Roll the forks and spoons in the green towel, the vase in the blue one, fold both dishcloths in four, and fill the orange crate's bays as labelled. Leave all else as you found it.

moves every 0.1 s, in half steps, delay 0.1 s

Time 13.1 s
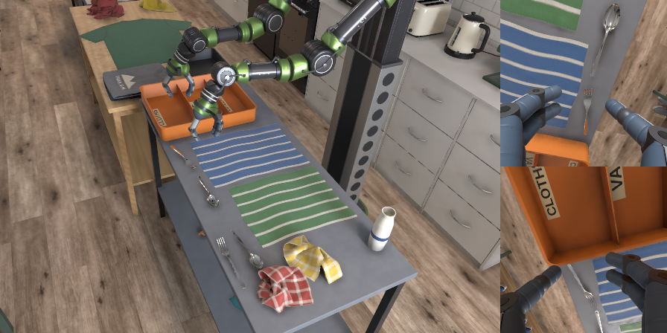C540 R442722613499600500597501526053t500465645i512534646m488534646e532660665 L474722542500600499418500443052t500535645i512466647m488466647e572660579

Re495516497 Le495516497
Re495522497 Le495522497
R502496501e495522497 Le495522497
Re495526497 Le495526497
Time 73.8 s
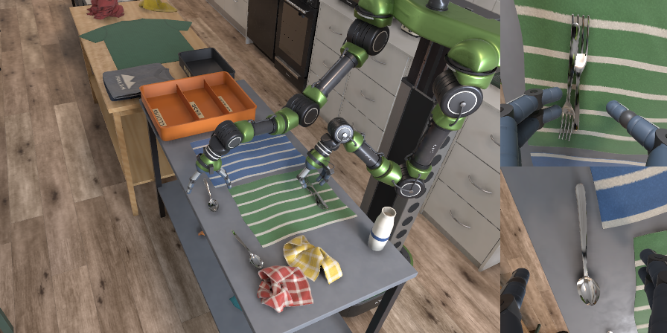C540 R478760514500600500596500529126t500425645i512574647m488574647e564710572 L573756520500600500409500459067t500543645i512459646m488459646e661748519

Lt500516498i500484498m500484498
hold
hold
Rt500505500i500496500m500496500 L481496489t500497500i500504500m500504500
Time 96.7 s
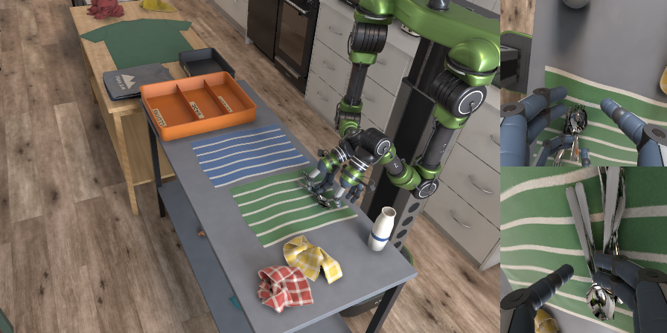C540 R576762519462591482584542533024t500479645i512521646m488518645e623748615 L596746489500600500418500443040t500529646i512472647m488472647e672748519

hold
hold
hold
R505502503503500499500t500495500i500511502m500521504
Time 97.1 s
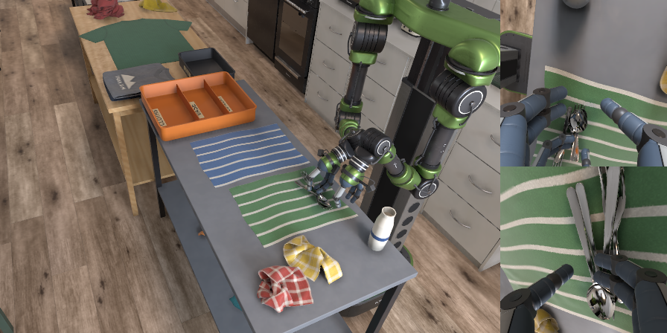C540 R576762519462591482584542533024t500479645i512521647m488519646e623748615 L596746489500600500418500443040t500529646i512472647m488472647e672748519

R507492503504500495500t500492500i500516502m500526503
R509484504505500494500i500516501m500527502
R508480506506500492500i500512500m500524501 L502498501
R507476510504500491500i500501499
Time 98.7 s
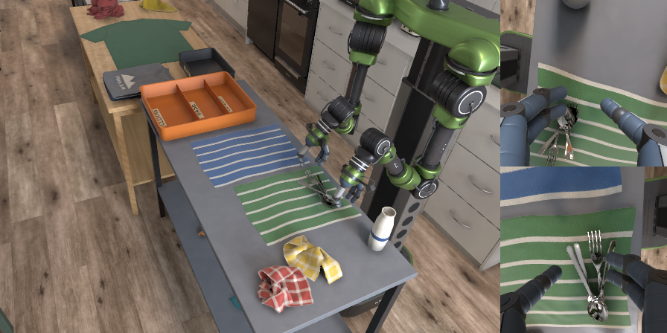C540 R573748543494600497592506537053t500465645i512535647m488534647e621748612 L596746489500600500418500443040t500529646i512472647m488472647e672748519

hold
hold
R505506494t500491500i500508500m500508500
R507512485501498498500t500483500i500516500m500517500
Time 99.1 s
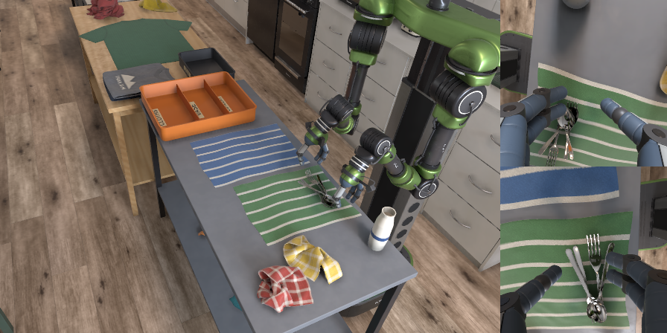C540 R573748543495600498593505538053t500465645i512535647m488535647e620748611 L596746489500600500418500443040t500529646i512472647m488472647e672748519

R507516479t500477500i500522500m500523500
R507516479501496498500m500517500
R509514480501496498500
R509514480
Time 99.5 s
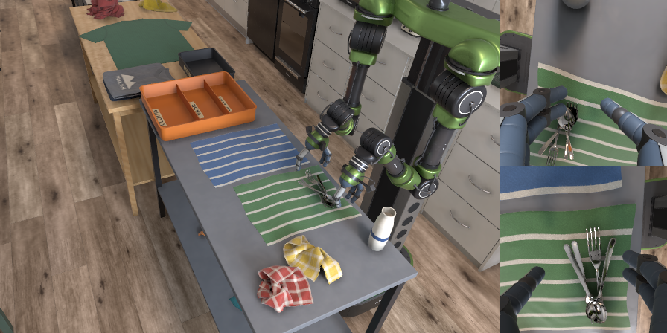C540 R574751540496600499592504539097t500442646i512556647m488556647e620748610 L596746489500600500418500443040t500529646i512472647m488472647e672748519

R510516478501498498500t500499500
R508516477502498496500
R507516479
R507514479499498497500
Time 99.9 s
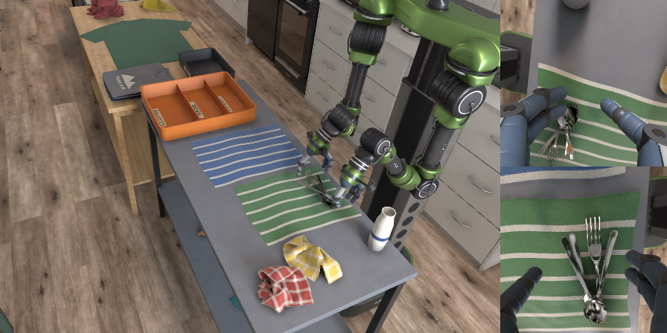C540 R576754535498600500591502540100t500441646i512557647m488558647e620748609 L596746489500600500418500443040t500529646i512472647m488472647e672748519

R508516482499496497500
R508518484
R506522487501498498500
R504524491
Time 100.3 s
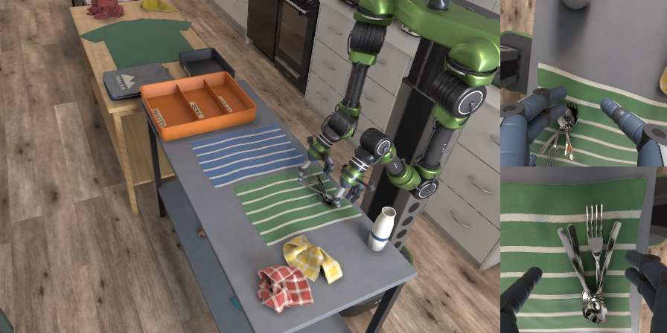C540 R577757532499600500591501542100t500441646i512557647m488558647e619748607 L596746489500600500418500443040t500529646i512472647m488472647e672748519

R505526494
R503526497
R503528497
R503528499
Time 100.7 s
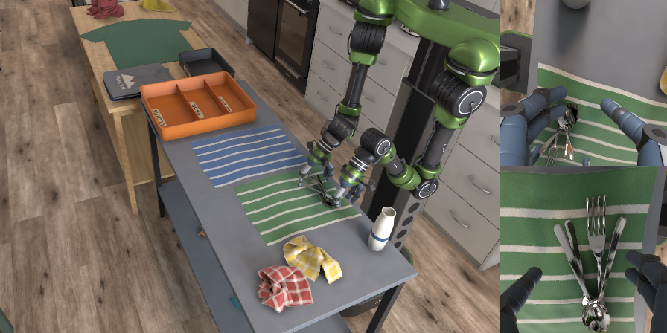C540 R577762531500600500591500542100t500441646i512557647m488558647e620748608 L596746489500600500418500443040t500529646i512472647m488472647e672748519

R503528499
R503528499
R503520499
hold
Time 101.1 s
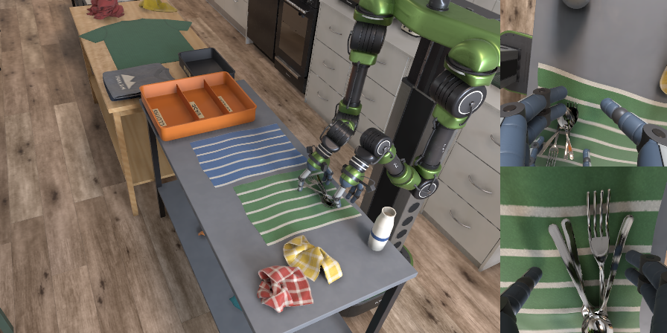C540 R577767530500600500591500542100t500441646i512557647m488558647e621748610 L596746489500600500418500443040t500529646i512472647m488472647e672748519

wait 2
Rt500504500i500497500m500497500
Rt500512500i500489500m500489500
hold
Rt500511500i500489500m500489500
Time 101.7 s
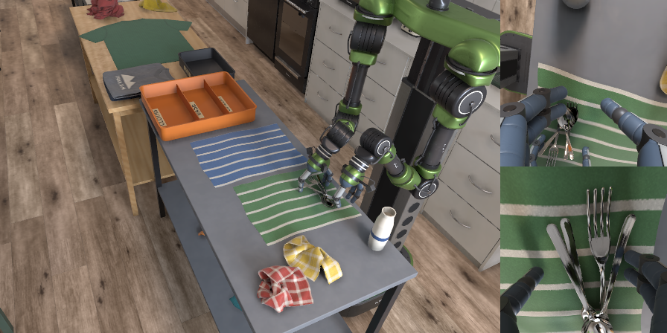C540 R578768530500600500591500542093t500445646i512554647m488554647e621748611 L596746489500600500418500443040t500529646i512472647m488472647e672748519

Rt500512500i500489500m500489500
Rt500502500i500499500m500499500
Rt500502500i500499500m500499500
hold
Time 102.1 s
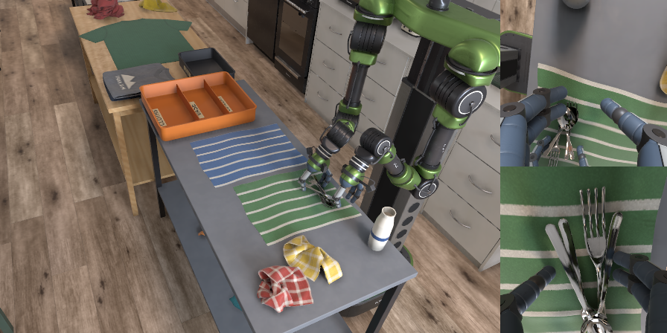C540 R578768530500600500591500542068t500458646i512543647m488542647e621748611 L596746489500600500418500443040t500529646i512472647m488472647e672748519

Rt500505499i500495499m500495499
hold
Rt500503500i500495500m500495500
Rt500501500i500499500m500499500
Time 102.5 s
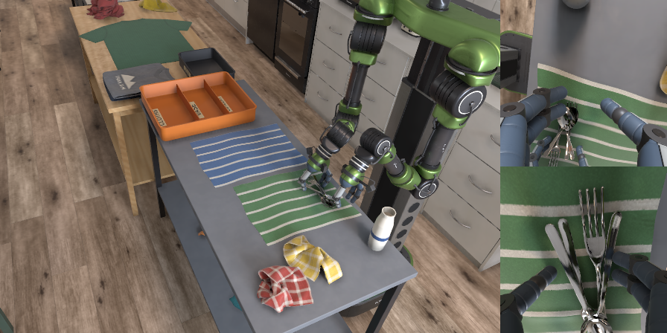C540 R578768530500600500591500542064t500460645i512541646m488540646e621748611 L596746489500600500418500443040t500529646i512472647m488472647e672748519

Rt500503500i500498500m500499500
Rm500499500
Rt500505500i500496500m500497500
Rt500504500i500495500m500496500
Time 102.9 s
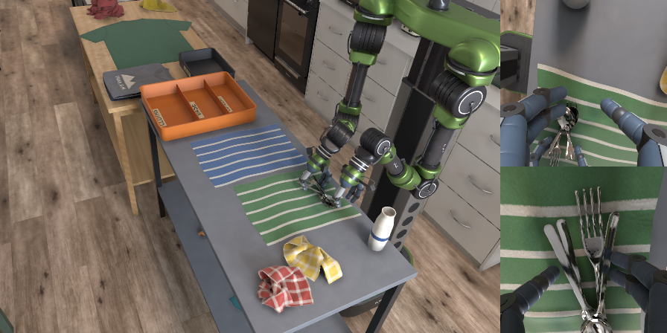C540 R578768530500600500591500542059t500463645i512540646m488538646e621748611 L596746489500600500418500443040t500529646i512472647m488472647e672748519

Rt500504500m500496500
Rt500504500i500495500m500496500
Rt500504500i500495500m500496500
Rt500504500i500495500
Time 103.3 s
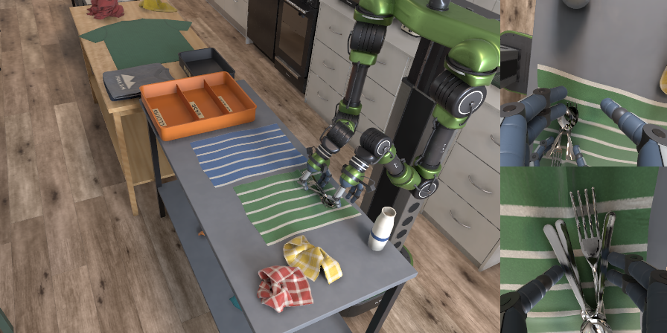C540 R578768530500600500591500542051t500468645i512536646m488534646e621748611 L596746489500600500418500443040t500529646i512472647m488472647e672748519

Rt500504500i500495500m500496500
Ri500495500m500496500
Rt500503499i500495499
Rt500504499i500495499m500496499
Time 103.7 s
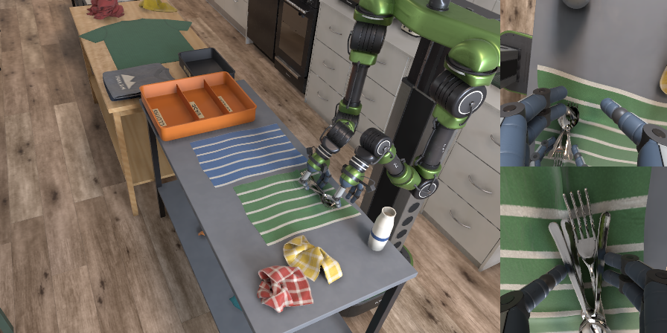C540 R578768530500600500591500542043t500471645i512532647m488530646e621748611 L596746489500600500418500443040t500529646i512472647m488472647e672748519

hold
Ri500497500
Rt500502500i500497500m500498500
Rm500498500
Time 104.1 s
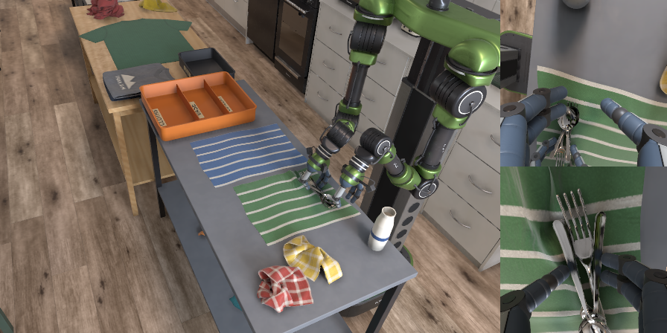C540 R578768530500600500591500542036t500475644i512529646m488527646e621748611 L596746489500600500418500443040t500529646i512472647m488472647e672748519

Rt500502500i500497500m500498500
Rt500502500m500498500
Rm500498500
Rt500502500i500497500m500498500
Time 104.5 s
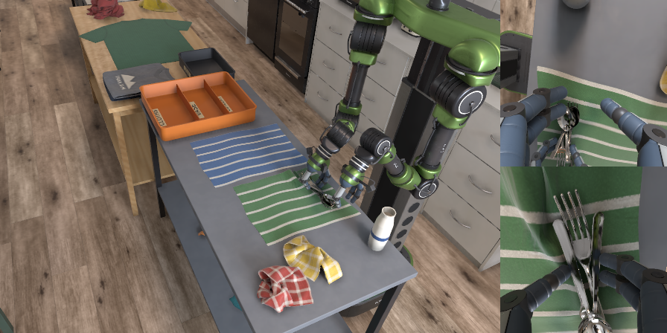C540 R578768530500600500591500542033t500476644i512527646m488526646e621748611 L596746489500600500418500443040t500529646i512472647m488472647e672748519

Rm500498500
Rt500502500m500498500
Rt500503500m500497500
Ri500497500
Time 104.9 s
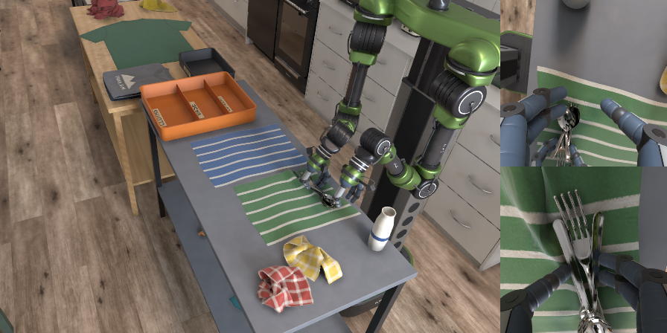C540 R578768530500600500591500542032t500477645i512526646m488525646e621748611 L596746489500600500418500443040t500529646i512472647m488472647e672748519

hold
Rt500503499i500496499m500497499
hold
hold
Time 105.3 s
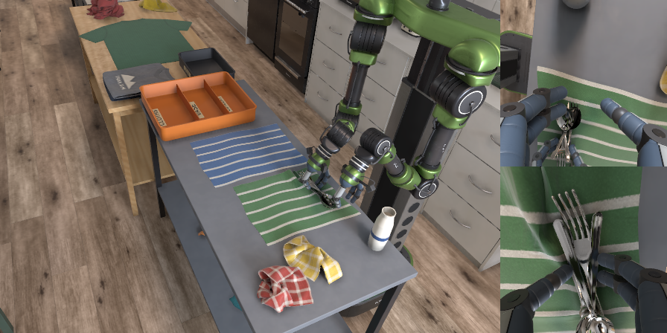C540 R577768530500600500591500542029t500478645i512524646m488523646e621748611 L596746489500600500418500443040t500529646i512472647m488472647e672748519

Rm500498500
Rt500502500
hold
Ri500498500
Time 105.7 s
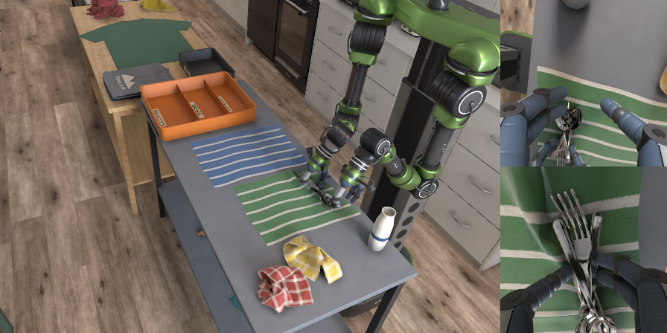C540 R578768530500600500591500542027t500479644i512524646m488522646e621748611 L596746489500600500418500443040t500529646i512472647m488472647e672748519

Rm500498500
Ri500498500
Rt500502500
Rt500503500i500497500
hold
Rt500503499m500497499
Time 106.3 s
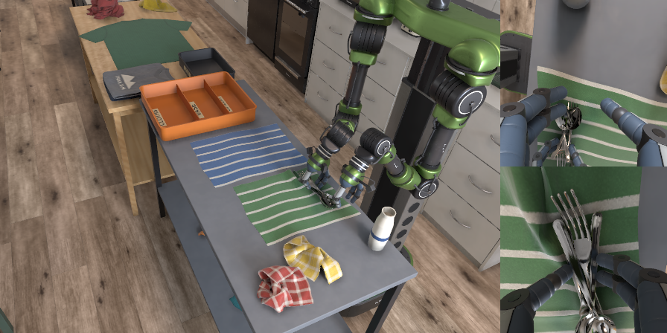C540 R578768530500600500591500542027t500479645i512523646m488522646e621748611 L596746489500600500418500443040t500529646i512472647m488472647e672748519

Rt500503499i500497499
Rt500498501i500499501m500499501
Rt500497501i500499501
Rt500497501
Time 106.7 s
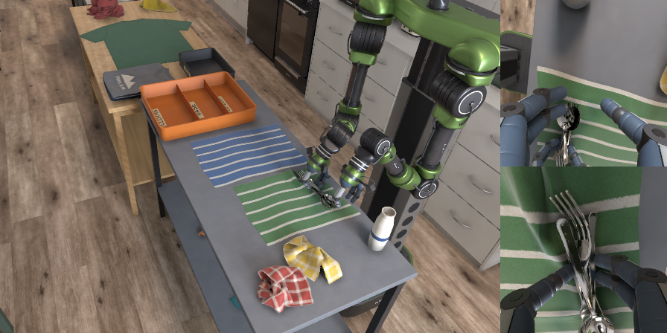C540 R577768530500600500591500542023t500481645i512521646m488521646e621748611 L596746489500600500418500443040t500529646i512472647m488472647e672748519

Rt500497501
hold
hold
Ri500500499
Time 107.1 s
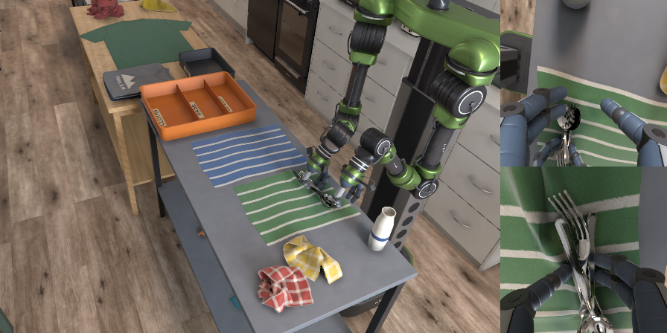C540 R578768530500600500591500542026t500477646i512521647m488521647e621748611 L596746489500600500418500443040t500529646i512472647m488472647e672748519

Rt500496500i500504499m500504499
Rt500487499i500513499m500511499
Rt500486499i500512500m500511500
Rt500493499i500508500
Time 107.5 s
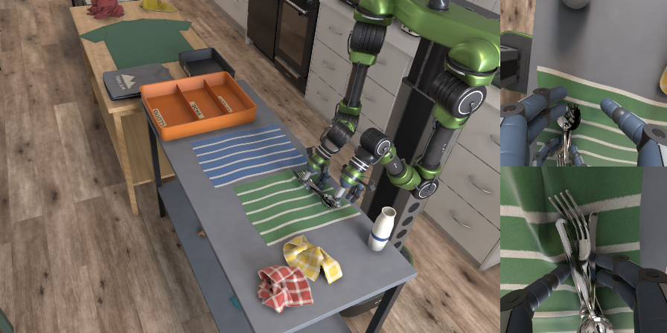C540 R578768530500600500591500542035t500473646i512524646m488524646e621748611 L596746489500600500418500443040t500529646i512472647m488472647e672748519

Rt500499500
Rt500503500
hold
hold
hold
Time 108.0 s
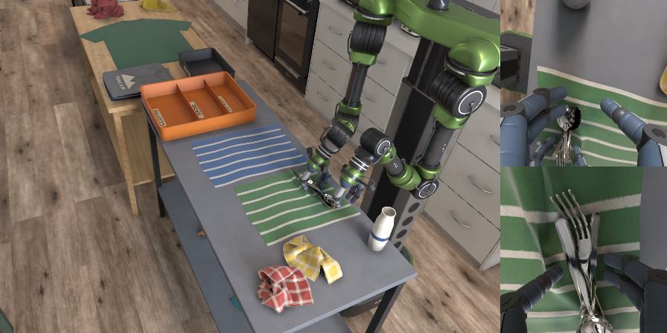C540 R578768530500600500591500542048t500467645i512532646m488532647e621748611 L596746489500600500418500443040t500529646i512472647m488472647e672748519

hold
R502486501
R502474501
R502466501
R501464503
R500464509
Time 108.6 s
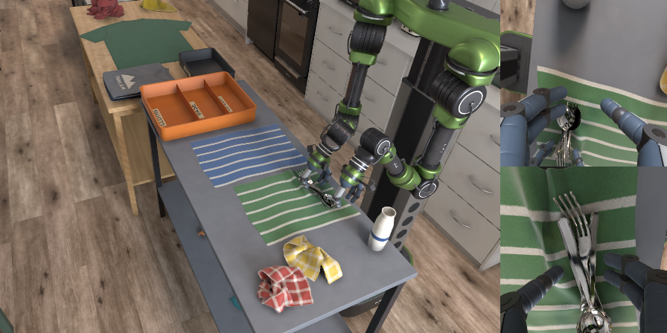C540 R578764530500600500591500542048t500467645i512532646m488532647e620748609 L596746489500600500418500443040t500529646i512472647m488472647e672748519

R497464516
R495466531
R491466542500502500500
R489466557500504500500
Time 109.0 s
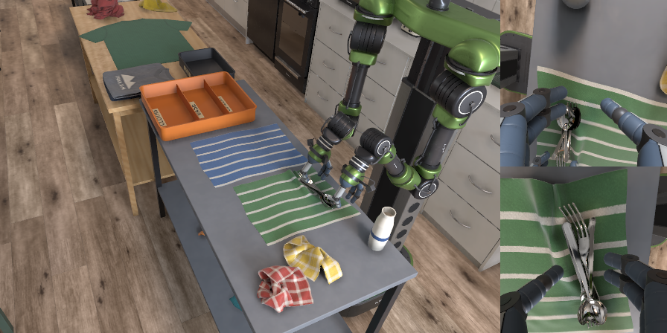C540 R577758532500600500591500542048t500467645i512532646m488532647e620748608 L596746489500600500418500443040t500529646i512472647m488472647e672748519

R485466566
R485466570500504500500
R487468567
R492478547
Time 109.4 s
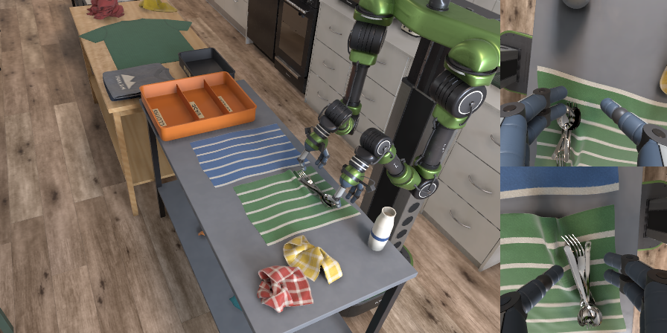C540 R574752543500600500592500540048t500467645i512532646m488532647e621748612 L596746489500600500418500443040t500529646i512472647m488472647e672748519

R495490524502502501500
hold
hold
hold
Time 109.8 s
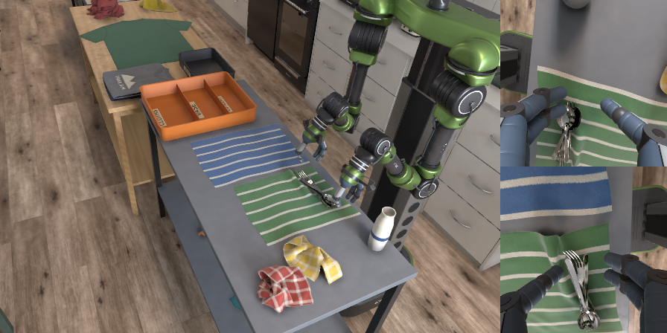C540 R573750549500600500592500539048t500467645i512532646m488532647e622748614 L596746489500600500418500443040t500529646i512472647m488472647e672748519

R504510506500498500500t500504500i500496500m500495499 L510516511500502500500t500499500m500501500
R505522513t500505500m500495499 L518532524500504500500t500496499i500503499m500503499
R506530520500496500500i500496500m500495500 L523542531500508500500t500498500i500502500m500502500
R508532521t500500501i500500501m500500501 L523544531500508500500t500497499i500502499m500503499
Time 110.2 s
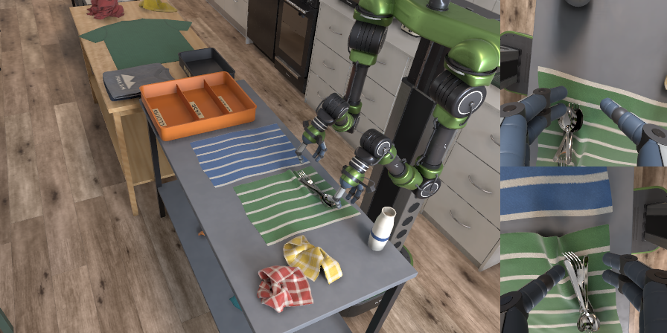C540 R573751549500600500592500540042t500470645i512530646m488529646e623748616 L597749490500600500417500444038t500528646i512473646m488473647e675748520

R507530519500496500500t500503499i500497500m500498500 L524544529500508500500t500501500i500500501m500500501
R506530516t500502500i500497500 L523542526
R505530513500498500500t500503499i500498499m500497499 L520538523500504500500t500501500m500499500
R504528511t500500501i500499500m500499500 L519534520
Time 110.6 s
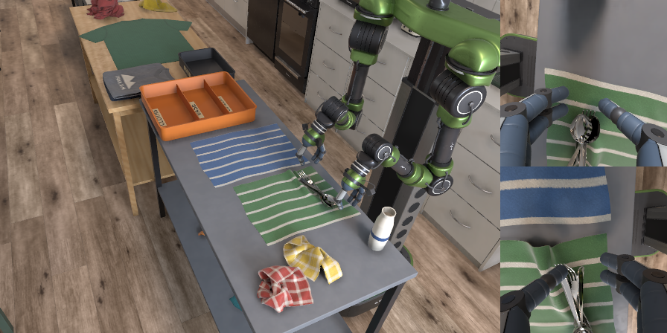C540 R574757553500600500591500542037t500473645i512527647m488526646e626748622 L601757495500600500415500447036t500527645i512474647m488474647e687747522

R504528506i500499500 L519530516
R503526503 L518528513
R501526503 L516526512
R501524503 L515524511
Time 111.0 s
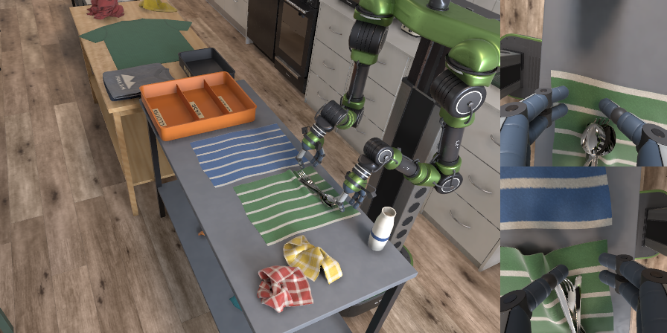C540 R575762554500600500591500542036t500473646i512526646m488526646e628748626 L604763498500600500414500448036t500527645i512474647m488474646e695745523

R502520501 L512520508
R502518501 L508516506
R502514501 L504512502
R502514501 L502510501
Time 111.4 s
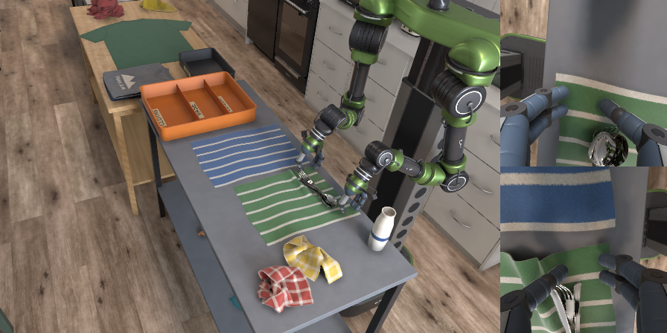C540 R575766554500600500591500542036t500473646i512526646m488526646e630748629 L606767500500600500414500448036t500527645i512474647m488474646e700743524

R502512501 L502510501
R500512500 L502510501
hold
hold
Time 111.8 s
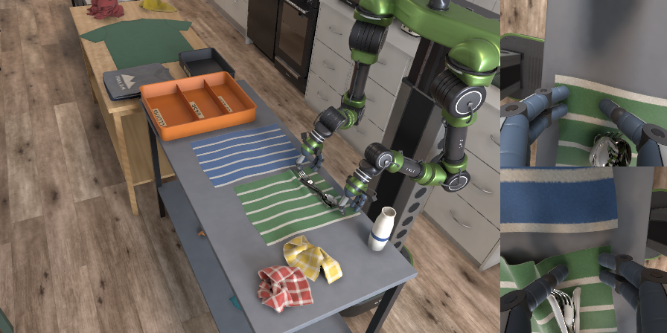C540 R575768554500600500591500542036t500473646i512526646m488526646e630747630 L607768500500600500414500448036t500527645i512474647m488474646e701743524

Rt500500499 Lm500500501
hold
Rm500501501 Lt500500501
Rt500502500i500498501m500498501 Lt500498500i500502500m500502500
Rt500504499i500497500m500497500 Lt500496499i500504499m500503499
Rt500509498i500494499m500494499 Lt500491497i500508498m500508498
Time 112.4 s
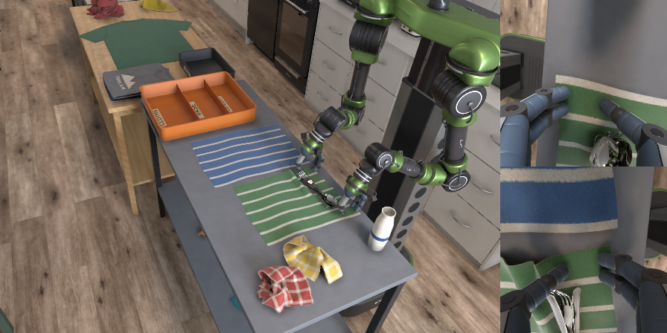C540 R575768554500600500591500542034t500474645i512525646m488525646e630748629 L607768500500600500414500448034t500526645i512475646m488475646e701743524

Rt500513496i500490497m500490497 Lt500487496i500510497m500510497
Rt500511497m500491498 Li500508498
Rt500506499i500495499m500495499 Lt500495499m500505499
Rt500499501i500500501m500500501 Lt500510504i500491503m500491503
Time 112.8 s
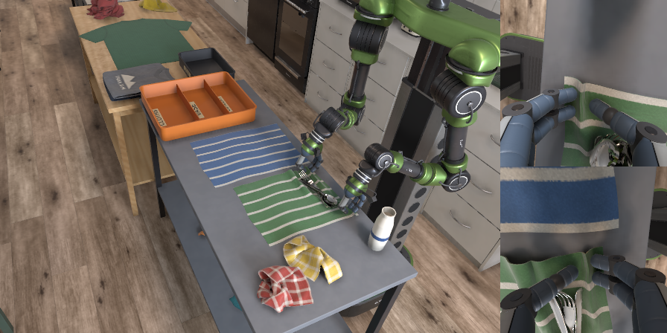C540 R575769554500600500591500542013t500486642i512516644m488516644e630748630 L607769500500600500414500448013t500514642i512485644m488484644e701743524

Rt500491504i500507503m500507503 Lt500509504i500491504m500493503
Ri500508503m500509503 Li500490504
Ri500509503m500509503 Lt500504502m500497502
Rt500495501m500507502 Li500494502m500497502
